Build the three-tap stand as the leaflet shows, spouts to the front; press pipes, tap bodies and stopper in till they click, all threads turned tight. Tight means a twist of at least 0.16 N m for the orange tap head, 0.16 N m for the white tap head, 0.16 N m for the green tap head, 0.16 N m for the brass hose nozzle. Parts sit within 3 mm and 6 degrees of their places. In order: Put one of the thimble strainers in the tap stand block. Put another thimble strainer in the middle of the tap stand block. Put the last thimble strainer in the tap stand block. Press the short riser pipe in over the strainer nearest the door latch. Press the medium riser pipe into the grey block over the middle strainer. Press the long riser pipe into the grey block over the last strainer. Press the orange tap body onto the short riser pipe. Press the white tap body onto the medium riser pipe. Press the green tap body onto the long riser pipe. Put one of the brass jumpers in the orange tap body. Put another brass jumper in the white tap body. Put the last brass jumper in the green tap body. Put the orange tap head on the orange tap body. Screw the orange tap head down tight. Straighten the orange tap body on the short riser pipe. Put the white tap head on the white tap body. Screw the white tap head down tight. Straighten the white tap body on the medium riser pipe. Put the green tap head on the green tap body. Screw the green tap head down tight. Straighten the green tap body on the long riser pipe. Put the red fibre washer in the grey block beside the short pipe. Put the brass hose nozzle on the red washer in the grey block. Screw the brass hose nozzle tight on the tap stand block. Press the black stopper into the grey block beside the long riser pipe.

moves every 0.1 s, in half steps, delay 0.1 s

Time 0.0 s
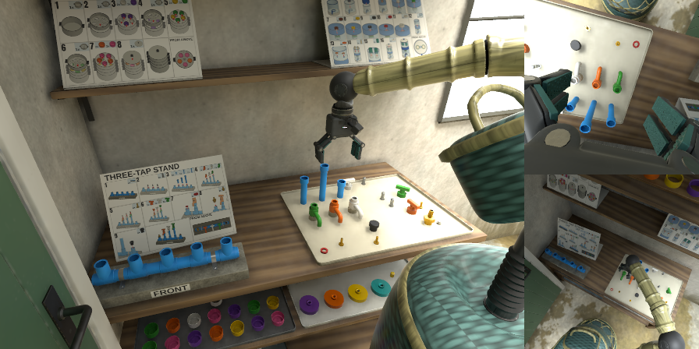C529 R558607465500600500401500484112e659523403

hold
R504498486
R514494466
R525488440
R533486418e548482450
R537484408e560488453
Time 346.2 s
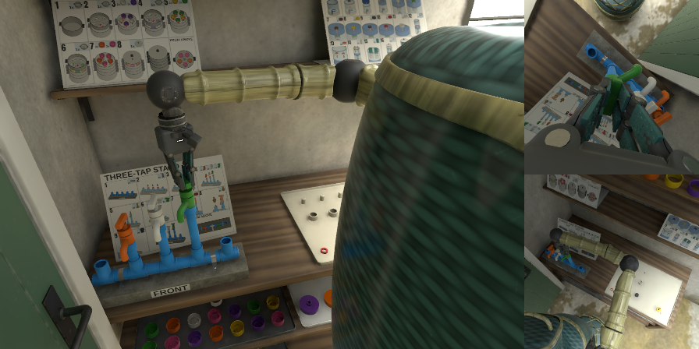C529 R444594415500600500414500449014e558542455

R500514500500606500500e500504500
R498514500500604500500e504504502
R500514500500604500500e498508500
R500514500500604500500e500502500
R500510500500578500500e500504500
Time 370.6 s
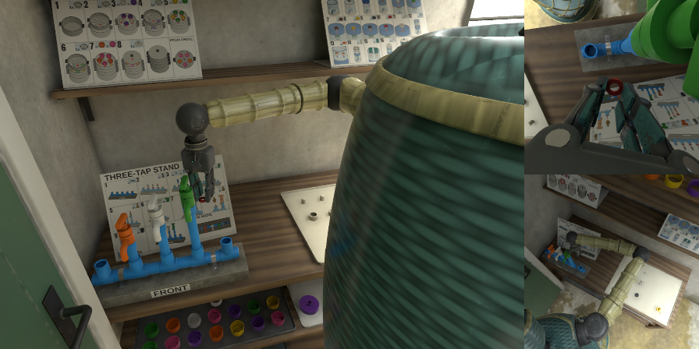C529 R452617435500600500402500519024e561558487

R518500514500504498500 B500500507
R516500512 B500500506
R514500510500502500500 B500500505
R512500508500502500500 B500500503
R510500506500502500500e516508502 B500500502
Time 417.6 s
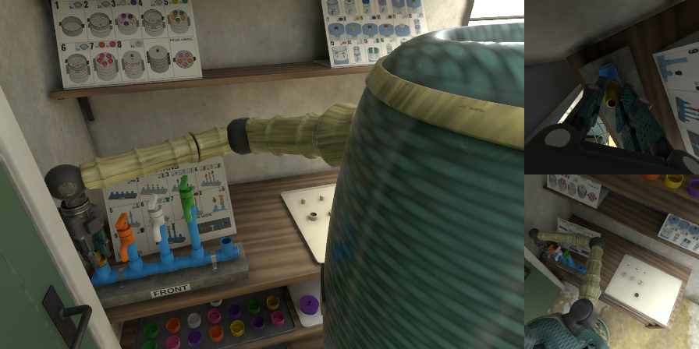C529 R379642399500600500545500589024e483582461

hold
R500498498
R500498498500508500500
R500500498500544500500e502510498
R500500500500582500500e502516496
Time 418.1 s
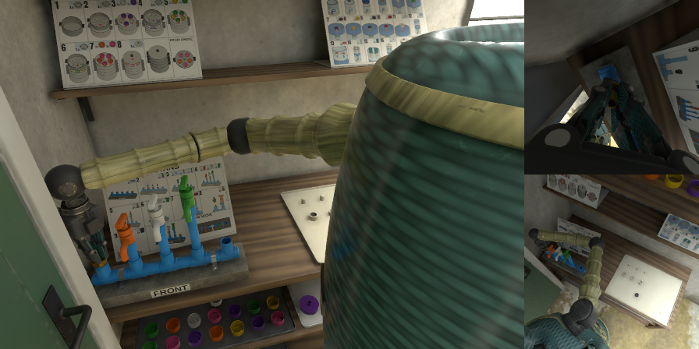C529 R379643399500600500557500582011e483583461

R500500500500598500500e504518496
R500500500500602500500e504516496
R500500500500602500500e502514496
R500500498500602500500e502518494
R500500498500602500500e502520494
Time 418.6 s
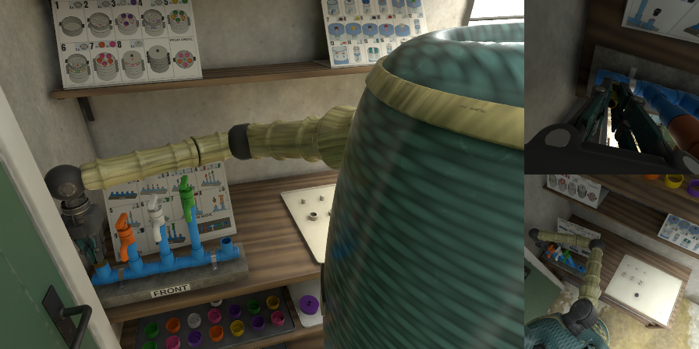C529 R379643399500600500599500511011e483586460

R500500500500602500500e502518494
R500500500500604500500e504520494
R500500500500596500500e502520492
R500500500500560500500
R500498500500520500513
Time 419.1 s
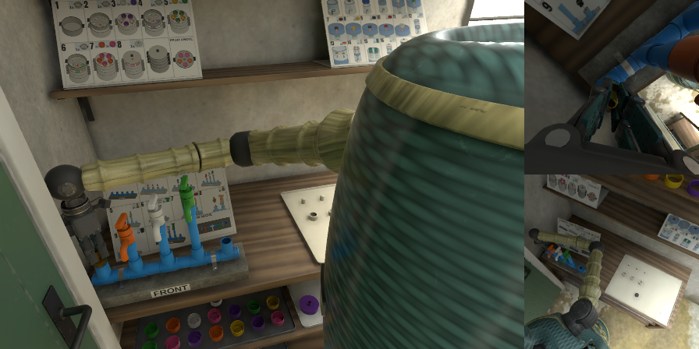C529 R379643399500600500570500428011e484592458

hold
R500498500500500500500
hold
R500500498500492500500
R500500498500456500500e498494502
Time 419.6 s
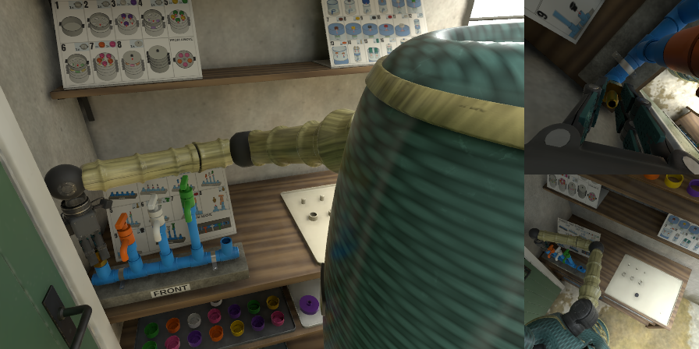C529 R379643400500600500569500427024e484591458

R500498498500418500500e498484506
R500498498500402500500e498482506
R502498498500398500500e498482506
R500500498500398500500e498482506
R500498500500398500500e498482506
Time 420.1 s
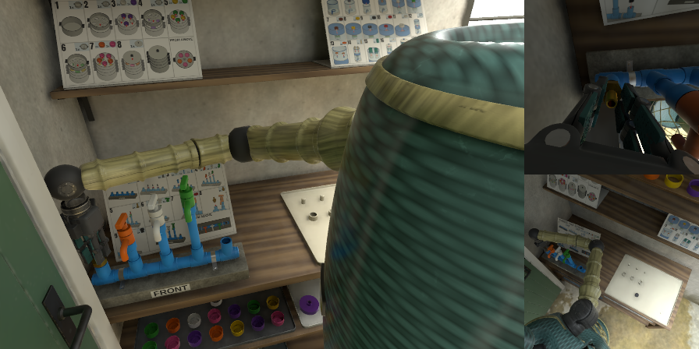C529 R379643400500600500600500506024e483587459

R500500498500398500500e500484506
R500498498500398500500e500484506
R500498498500398500500e500484506
R502500500500404500500
R500498500500440500500e502490504
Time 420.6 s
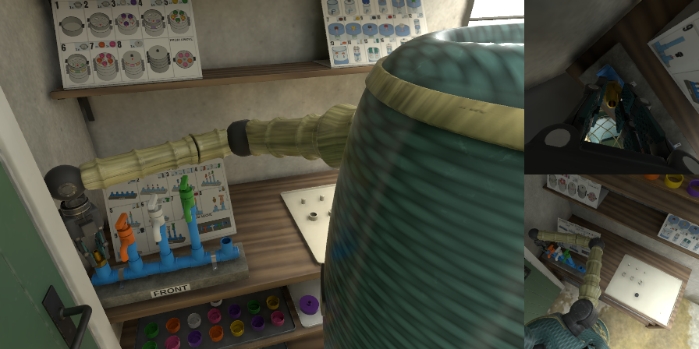C529 R379643399500600501553499585024e483582461

hold
R500502498498498500500
R500500500500500500476
R502498500500500500500
R500498498
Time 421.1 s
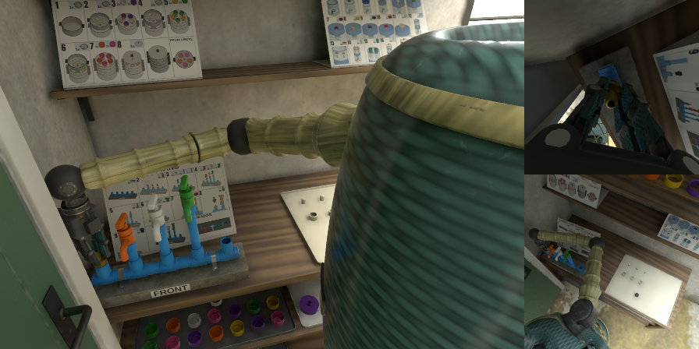C529 R379643400500600500545500590012e483582461

hold
hold
hold
R500500498500544500500e500508498
R500500498500586500500e502516496
R500500498500600500500e502516496
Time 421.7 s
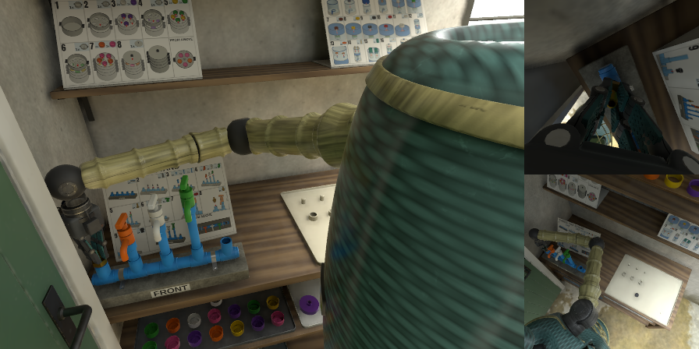C529 R379643400500600500564500577011e483584461

R500500500500602500500e502514496
R500500500500604500500e502518494
R500500500500604500500e502520494
R500500498500602500500e502518494
R500500498500602500500e502518494
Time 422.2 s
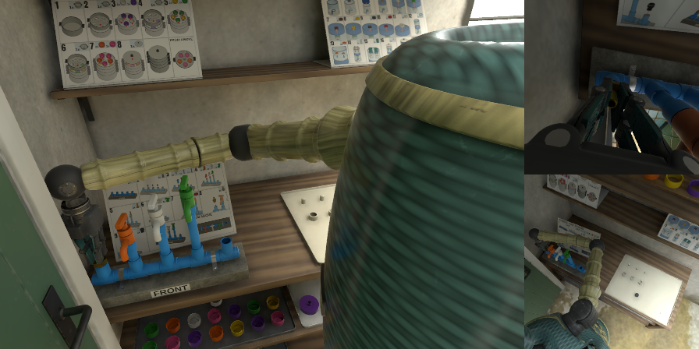C529 R379643400500600500600500491011e484588459

R500500498500602500500e502520492
R500500498500596500500
R500500500500560500500e500510496
R500498500500520500513
hold
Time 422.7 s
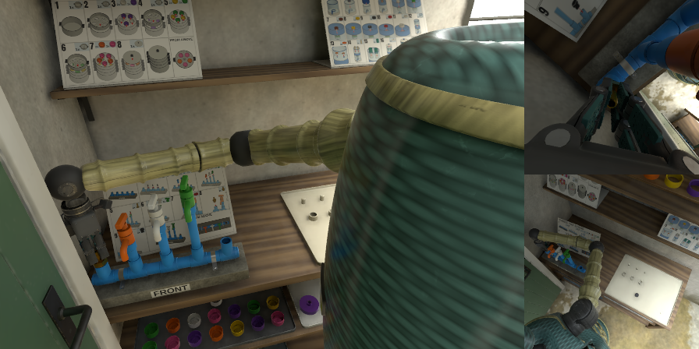C529 R379643399500600500568500427011e484592458

hold
hold
R500500498500494500500
R500500498500458500500e498492502
R500500498500418500500e498486504
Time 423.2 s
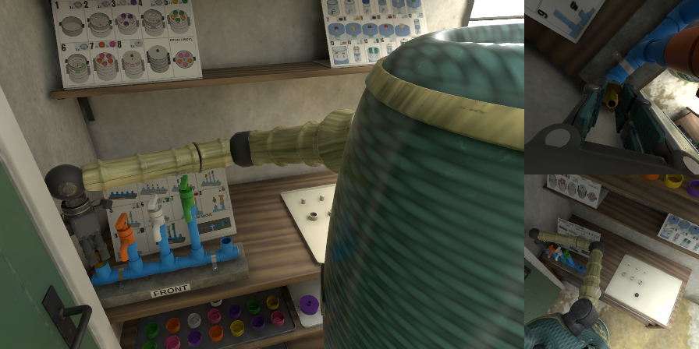C529 R379643399500600500571500430024e484591458

R500498500500400500500e498482506
R502498498500398500500e498482506
R500498498500398500500e498482506
R500500498500398500500e498482506
R500500498500398500500e498482506
